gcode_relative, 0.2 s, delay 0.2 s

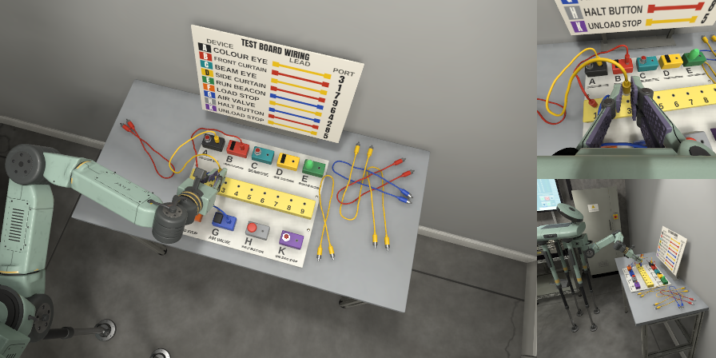R 748 -248 994, 76 1 -65, 2 -100 2, 13. Base. Camera 466 -543 2020, 31 15 -94, 43 -90 -1

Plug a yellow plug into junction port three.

G91 G1 X0.2 Y-0.7 Z-9.1 A0.1 B-0.1 C0.1 S7.2
